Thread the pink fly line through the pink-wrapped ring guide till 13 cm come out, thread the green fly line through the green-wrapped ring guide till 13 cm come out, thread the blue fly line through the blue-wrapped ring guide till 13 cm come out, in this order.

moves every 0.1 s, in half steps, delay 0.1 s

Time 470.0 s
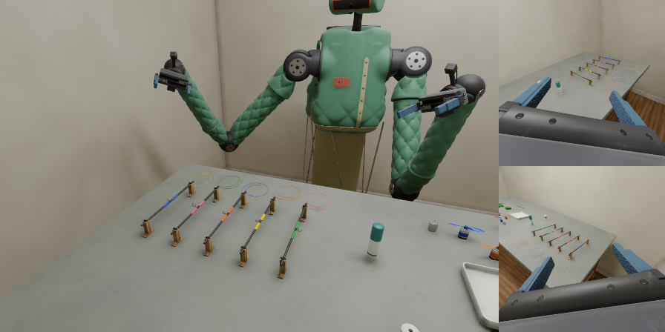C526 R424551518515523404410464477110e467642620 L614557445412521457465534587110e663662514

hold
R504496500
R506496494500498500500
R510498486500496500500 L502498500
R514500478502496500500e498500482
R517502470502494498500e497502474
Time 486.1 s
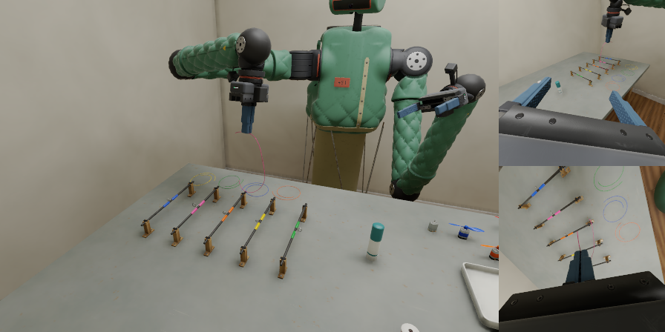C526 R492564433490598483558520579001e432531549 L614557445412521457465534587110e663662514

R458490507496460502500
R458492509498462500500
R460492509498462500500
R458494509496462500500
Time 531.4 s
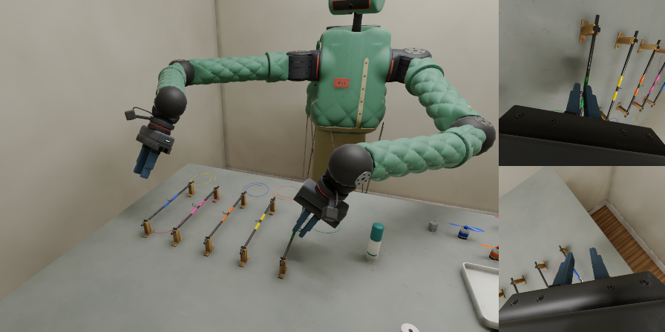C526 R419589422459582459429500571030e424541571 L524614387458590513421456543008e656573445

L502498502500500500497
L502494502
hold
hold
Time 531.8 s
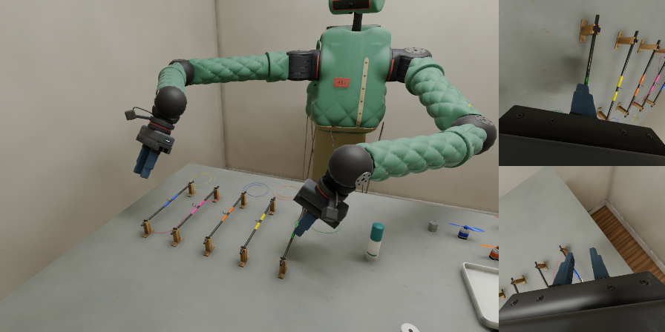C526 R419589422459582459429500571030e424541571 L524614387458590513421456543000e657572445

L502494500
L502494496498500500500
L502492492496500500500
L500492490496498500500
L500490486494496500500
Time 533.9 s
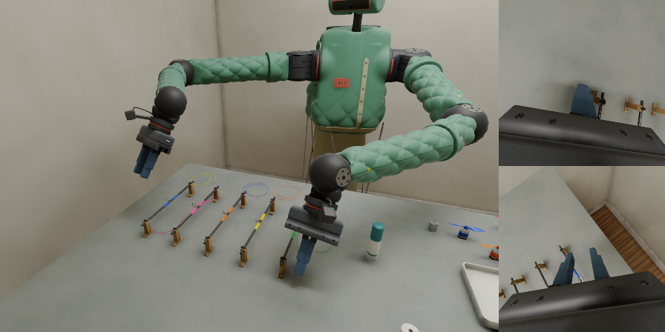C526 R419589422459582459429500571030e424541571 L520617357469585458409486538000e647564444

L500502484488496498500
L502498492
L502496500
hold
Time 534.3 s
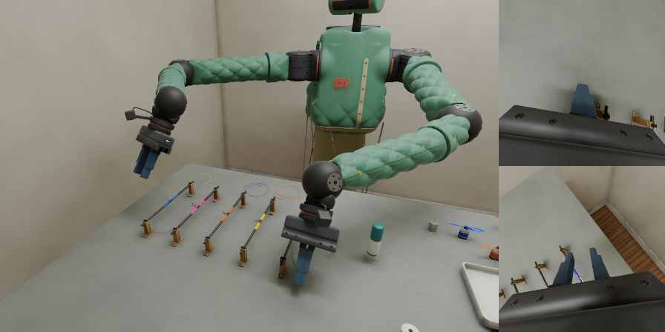C526 R419589422459582459429500571030e424541571 L519619353472582449407491536000e644564445

hold
hold
hold
hold
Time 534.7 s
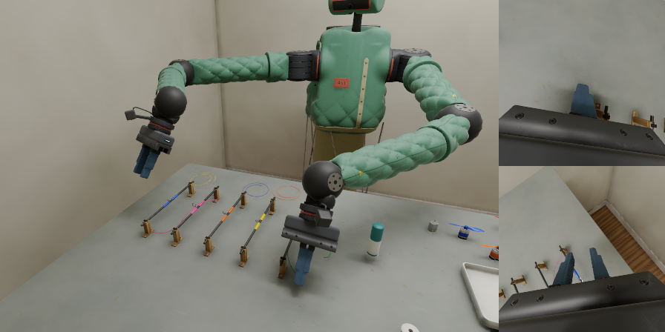C526 R419589422459582459429500571030e424541571 L519619353472582449407491536000e645564445

hold
hold
hold
hold
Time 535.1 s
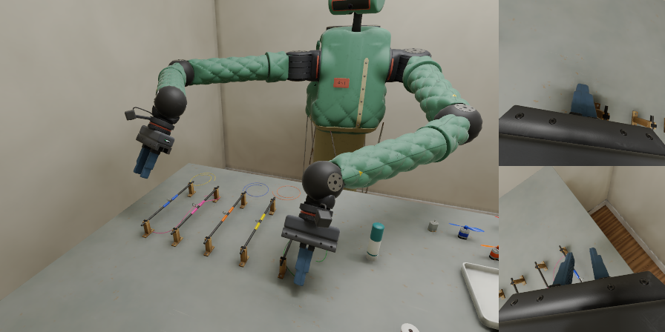C526 R419589422459582459429500571030e424541571 L519619353472582449407491536000e645564445

hold
hold
L502496502500500500516
hold
hold
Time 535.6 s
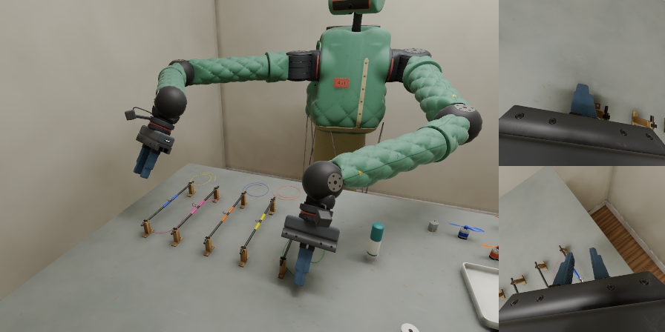C526 R419589422459582459429500571030e424541571 L519619353472582449407491536000e644564445

hold
hold
hold
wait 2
R508496504502500500500 L502492500
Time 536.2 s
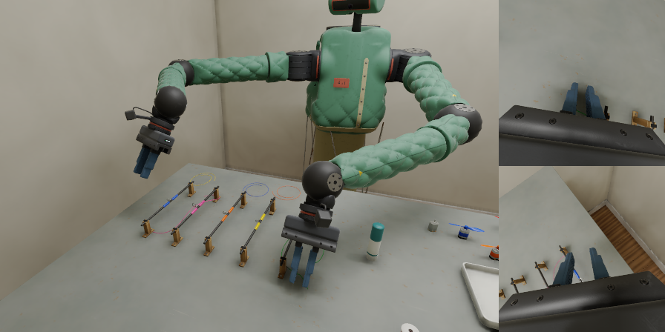C526 R419589422459582459429500571030e424541571 L519619353472582449407491536016e644564445

R516498510502502498500 L502486498
R532502517504502494500 L504470500
R553506531508502492500 L508448502
R571510541512502490500 L514426504500500500524
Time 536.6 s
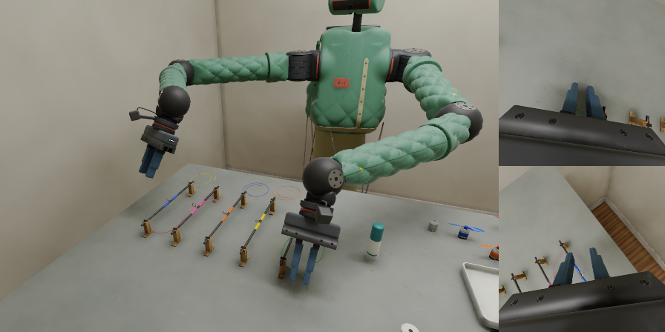C526 R423590424461584462430500571030e424541571 L519615353472582449407491536016e644563445

R585512550514504486500e502500492 L522410510e504460494
R591514554516504484500e502502490 L532412517498502500500
R597516556516504484500e500504490 L547416527498506498500
R597518556516504484500e502506488 L565438535496510496500
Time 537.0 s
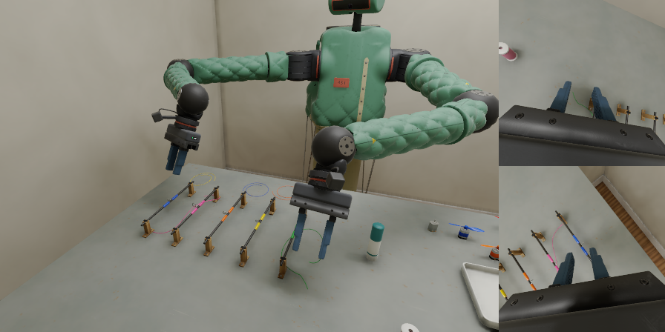C526 R441594435469591471432500573030e424541573 L524598355472581449408492537040e651554442

R595516554516504482500e504508484 L577456542494514496500
R595516554516504482500e502506486 L585472548494516496500
R595516554516504484500 L585476548494516494500
R597518556516506482500 L575478542494514494500
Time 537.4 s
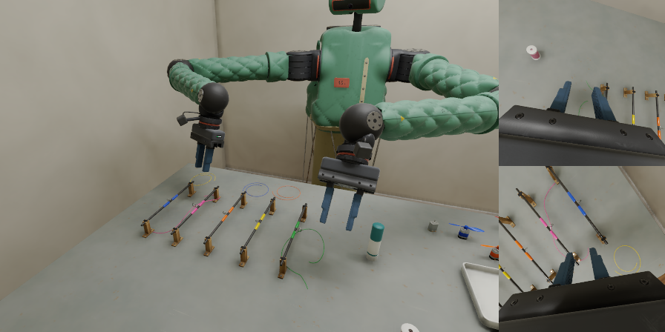C526 R460598446479596482434500575030e424541574 L540589364469580448412496546040e672550440

R595516556516506482500 L553484531496510496500
R593518556516504482500 L530492521498506498500
R591518552514504484500 L512496510
R587524548514504484500
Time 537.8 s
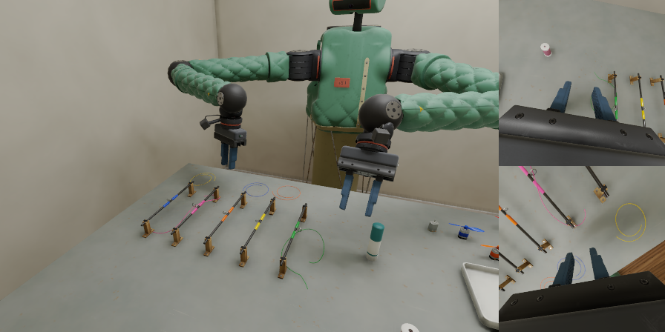C526 R480602458491599493437500577030e424543573 L549587370468579447415500552040e686548441

R571532541512504486500e504512482
R553540531508502490500e504512484 L504498502
R532544519504500494500
R516542510502500496500
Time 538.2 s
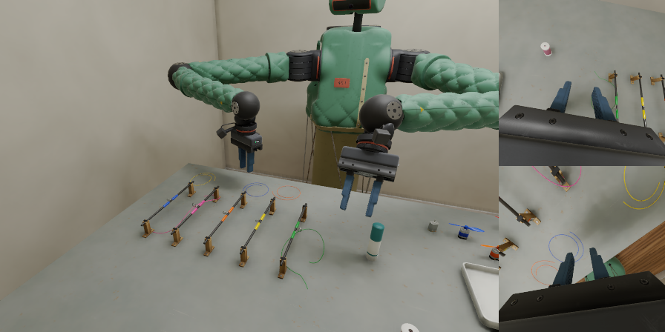C526 R493610465499600500438500579030e424545571 L549587370468579447415500552040e687548441

R508532504
R504518502
hold
hold
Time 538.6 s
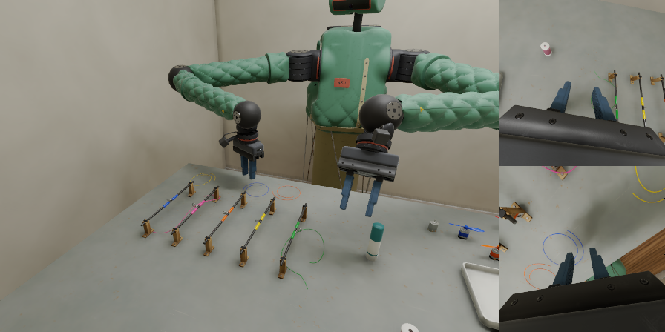C526 R494616466500600500438500579030e424547571 L549587370468579447415500552040e687548441

hold
R500502504496500496481
R498508504488500492500
R494516508482500486500
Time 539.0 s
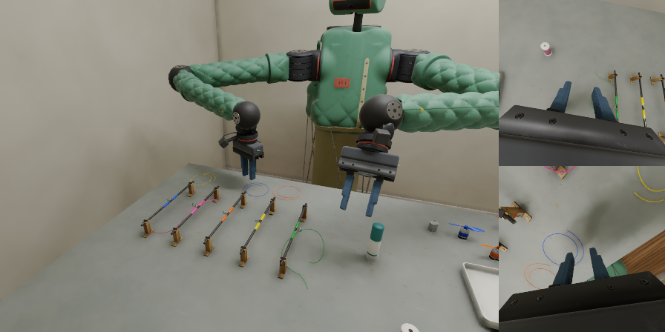C526 R494617466502600498438503579030e424548572 L549587370468579448415500552040e687548441

R494520510478500482500
R496522508478500484500
R498518506484500488500
R502518504492500494500
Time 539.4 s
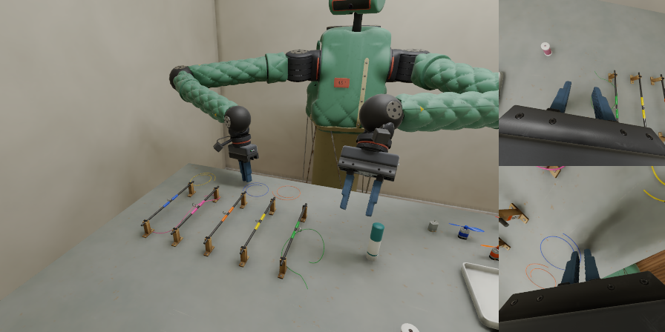C526 R492622468513598484439521577011e422550584 L549587370468579447415500552040e687548441

R502516502
R502510500 L502498500
R502512500
R508512494
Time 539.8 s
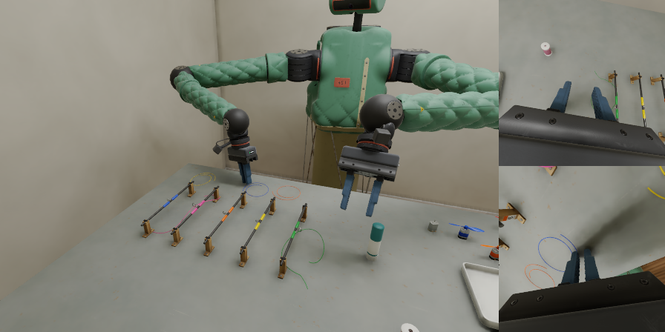C526 R492624468514597481440523576011e422550586 L549587370468579447415500552040e687548441

R512512488502500500500
R512512488512500508500
R510510490520500516500 L502498500
R510508492522500520500e514498422
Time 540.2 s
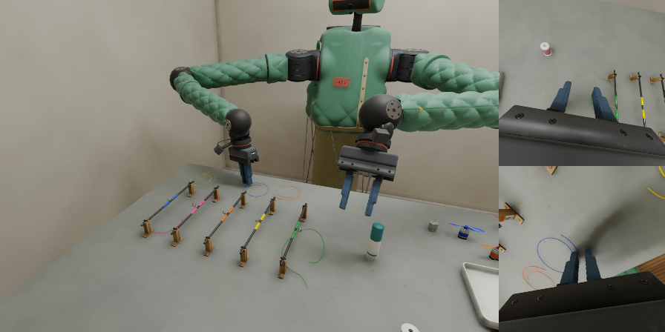C526 R493624467510599488439515578013e422551582 L549587370468579447415500552040e686549441

R508504494520498518500
R506502498512498510500
hold
R500500504
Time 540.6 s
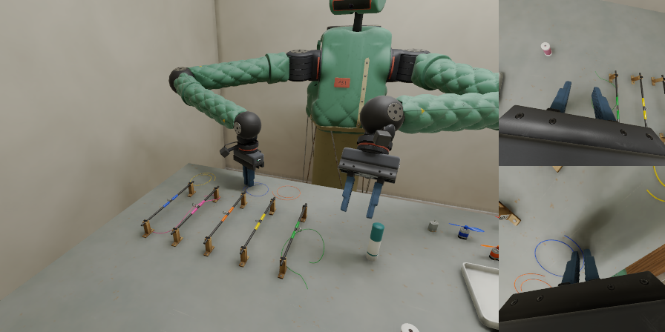C526 R494624466500600501438499578011e425550570 L549587369468579448415500552040e687549441

hold
hold
R502502502500500500497 L504498500
hold
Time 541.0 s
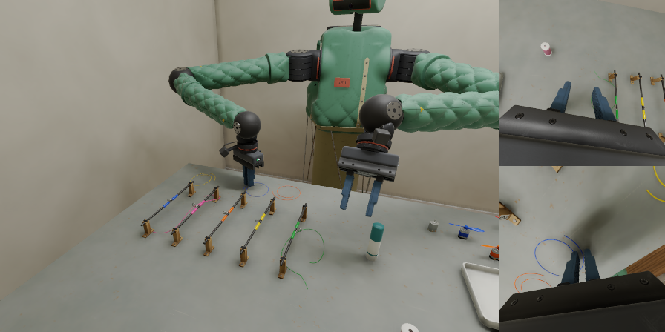C526 R494624466500600500438500578011e425550570 L549587370468579447415500552040e687548441

hold
R502500504502500502497
hold
hold
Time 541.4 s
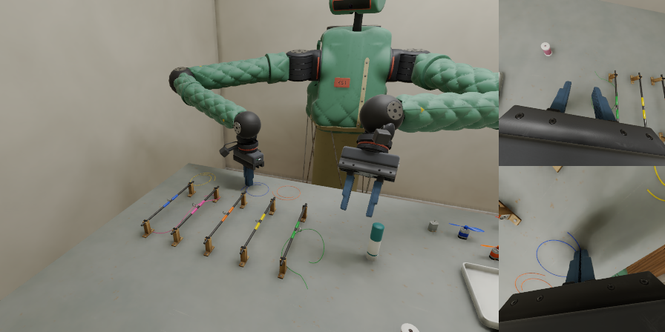C526 R494624466500600500438500578002e425550571 L549587370468579447415500552040e687548441

R500498504
R500488504
R502472504500500500496 L502496502
R502444502
R502424500
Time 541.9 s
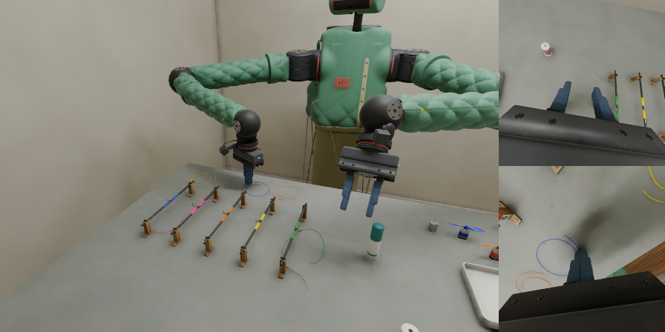C526 R493622466500600500438500578000e424549571 L549587370468579447415500552040e687548441

R502434500
R504458502
R502478502 L502498502
hold
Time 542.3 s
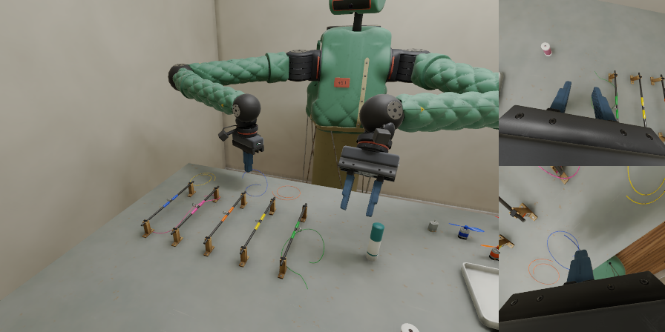C526 R494610466500600500438500578000e424546572 L549587370468579447415500552040e687548441

hold
hold
hold
R502484500500500502500
R498470500496500506500
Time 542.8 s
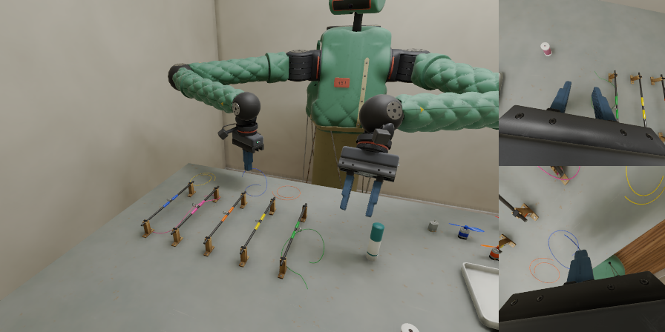C526 R493609466500600500438500578000e424546572 L549587370468579447415500552040e687548441

R494446498492500510500
R490424498490500512500e500474494
R488402494488500516500e502466492
R486390494486500518500e504466490
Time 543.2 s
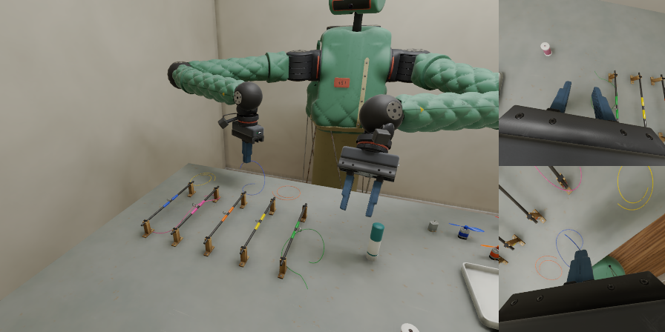C526 R492600465494600495438500578000e424542573 L549587370468579447415500552040e687548441

R486386494486500520500e502468492
R482386494484500520500
R476398490486500518500
R464412485488500514500
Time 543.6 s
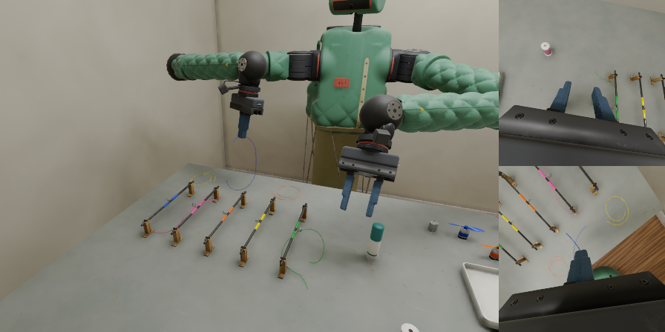C526 R488576464481597485438500578000e424535573 L549587370468579448415500552040e687549441

R444434479488500512500
R425450474488500510500
R409464466490500506500e496494518
R401474462492500504500
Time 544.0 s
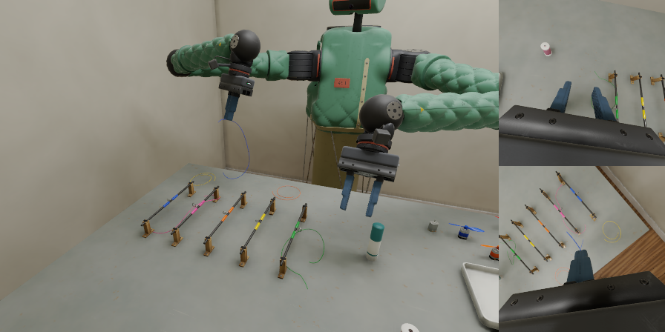C526 R477562459472593477438501578000e423532576 L549587370468579447415500552040e687549441

R399478462492500504500
R397480462490500506500
R401482462490500504500
R403486464492500502500
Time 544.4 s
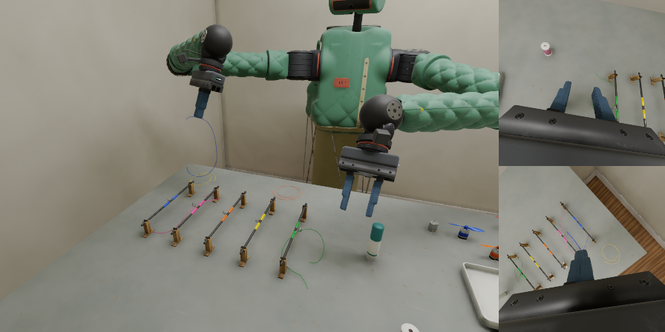C526 R455557451470591471438504578000e423532581 L549587370468579447415500552040e687548441

R401502464494502500500
R423510472494502498500e502504488
R464508487
hold
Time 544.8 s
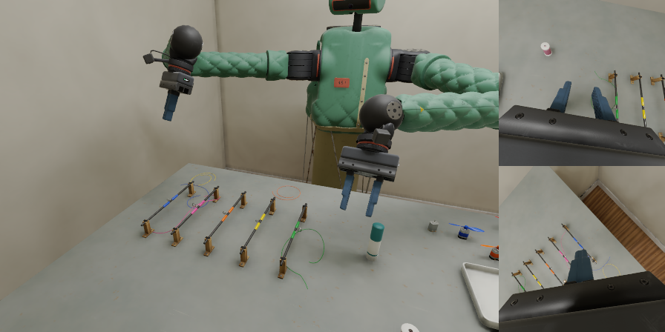C526 R435558443470590468438507578000e422533582 L549587370468579447415500552040e687548441

R506494502500500500500
hold
hold
hold
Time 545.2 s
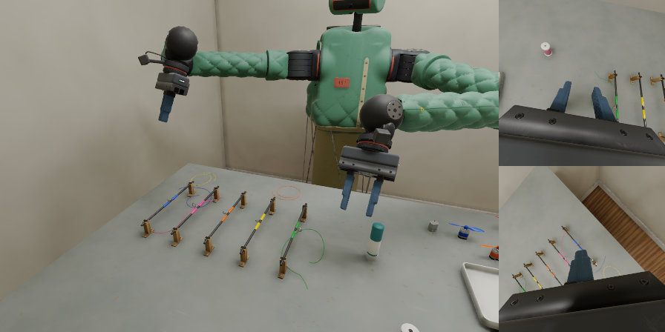C526 R434558443470590467439508578000e422532582 L549587370468579447415500552040e687548441

R504506506502504500510
R508516512502508498500
R514532520506514496500
R517548528508520492500
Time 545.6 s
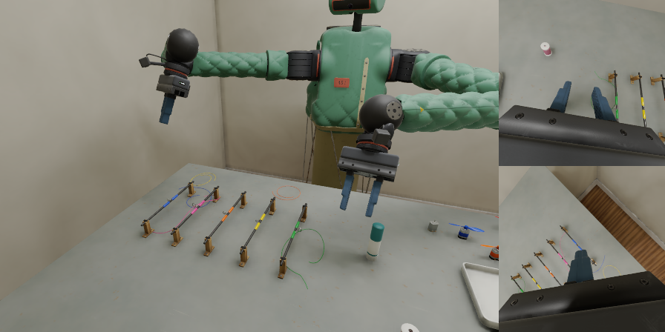C526 R434560444470590469441508580000e422533582 L549587370468579447415500552040e687548441

R521564532510526490500
R521576538510530488500
R523580540510532488500
R523578540510532488500e502518488
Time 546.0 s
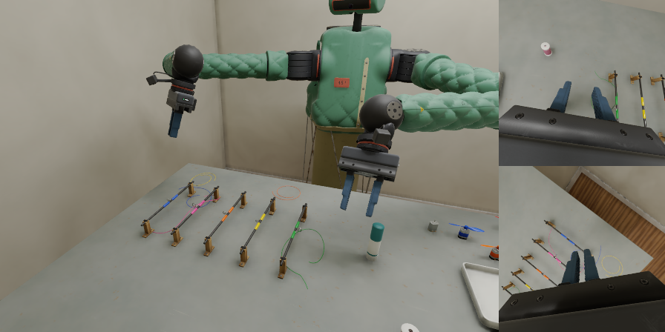C526 R438573450472594480457506590010e422536583 L549587370468579447415500552040e687548441

R525580540510534486500e502516488
R525576538508534486500e500520494 L504496502
R523578538508532486500e500522496
R521578534506528486500e500520496
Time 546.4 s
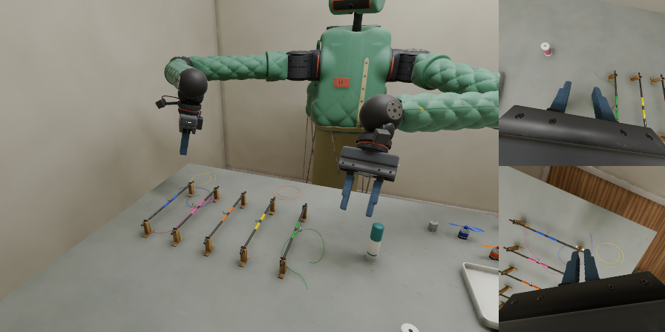C526 R442591458478597493480503598010e422540585 L549587370468579447415500552040e687548441

R515574526504522488500
R510572518504516492500
R506560506502508496500
R504552500
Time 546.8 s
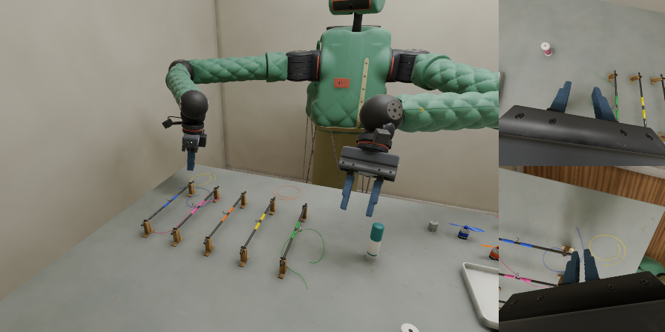C526 R445607463485599499497500600010e421544586 L549587370468579447415500552040e687548441

R502534498
R500520500
R500506500
hold
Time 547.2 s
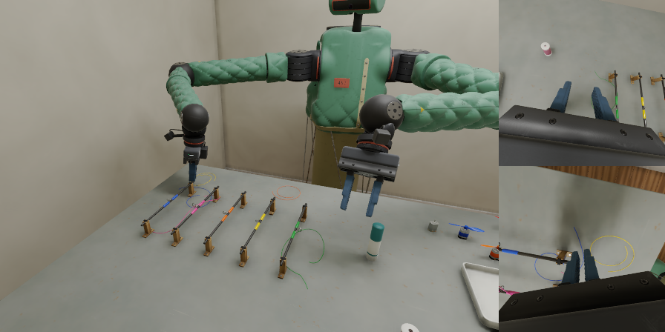C526 R445616463486599500498500600010e422546585 L549587370468579447415500552040e687548441

hold
R502504502
R502514502
R502522502
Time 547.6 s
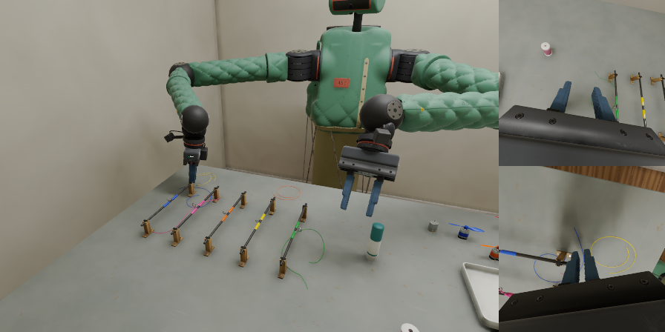C526 R445618463486599500498500600010e422546585 L549587370468579447415500552040e687548441

R502524500500502500500
R502522500
R502514502
R504506502
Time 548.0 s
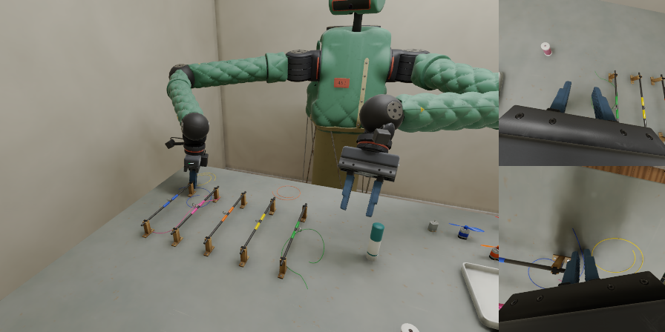C526 R445623462486599500499500600010e422548584 L549587370468579447415500552040e687548441

R504502502
R502500502
hold
hold
R502498502500500500497
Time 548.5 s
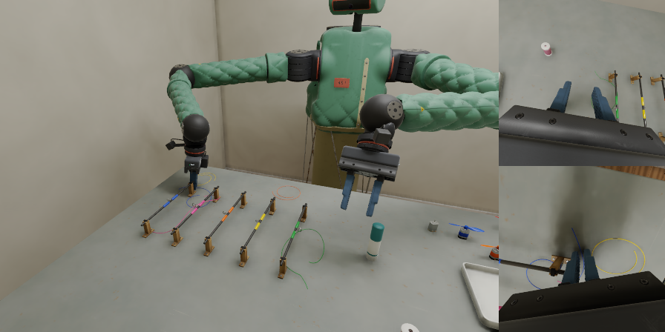C526 R445624462486599500499500600010e422548584 L549587370468579447415500552040e687548441

hold
hold
R502498502500500500497
hold
